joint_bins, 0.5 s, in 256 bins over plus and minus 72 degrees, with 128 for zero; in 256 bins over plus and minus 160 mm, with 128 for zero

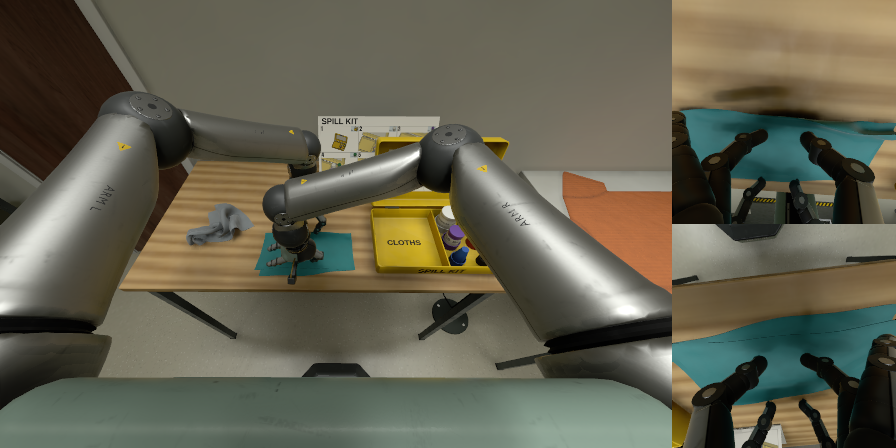R joints 91 -6 -110 92 -71 -14 100, 469 102 38, 24 2 -97, 3 100 3, 37, tips 0 -28 145, 23 99 132, 0 26 146, -23 102 129. L joints 99 8 -128 72 -63 26 -116, 576 96 42, -14 3 -99, -2 -100 -2, 36, tips 0 28 145, 23 -102 129, 0 -26 147, -23 -102 129. Torso joints 777. Base. Head 0 52. Camera 131 1 647, 61 0 -79, 0 -100 0

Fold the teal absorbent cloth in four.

126 128 127 127 129 127 127 75 128 128 128 128 128 128 128 128 128 128 128 128 126 127 127 126 129 128 127 74 128 128 128 128 128 128 128 128 128 128 128 128 128 128 128 128 128 128
